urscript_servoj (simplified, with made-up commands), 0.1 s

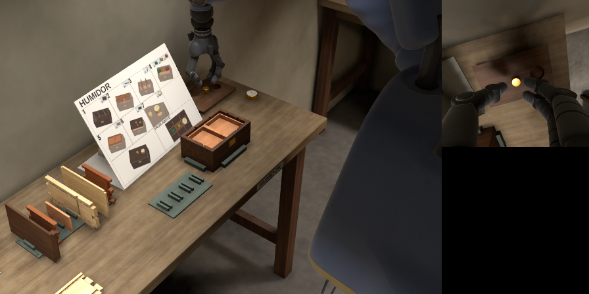R joints 106 24 -127 66 -68 24 -126, 971 -285 83, -1 -3 -100, -20 -98 3, 31, tips 0 -28 177, 15 26 178, -15 26 178. Torso joints 694. Base. Camera -328 948 1175, 55 -56 -62, -71 -70 0
servoj([1.8486, 0.4131, -2.2228, 1.1548, -1.1947, 0.4248, -2.2004])
rq_move(203)
set_thumb([0.000, -0.028, 0.177])
set_index([0.015, 0.026, 0.178])
set_middle([-0.015, 0.026, 0.178])
set_torso([0.694])
set_base([0.000, 0.000, 0.0000])

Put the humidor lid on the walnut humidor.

servoj([1.8427, 0.4123, -2.2234, 1.1514, -1.1906, 0.4224, -2.2009])
set_thumb([0.000, -0.027, 0.177])
set_base([0.000, 0.000, -0.0004])
